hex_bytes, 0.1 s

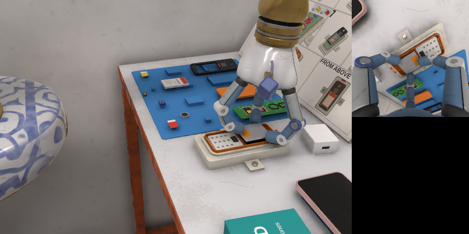R 121 310 462, -10 99 -3, -70 -6 71, 40, tips 0 -31 133, 22 13 131, -24 14 133. Camera 337, 0 52 85, 100 1 0

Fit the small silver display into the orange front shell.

7FA7FD8087F380A7FFBB5800800800800800800800800800
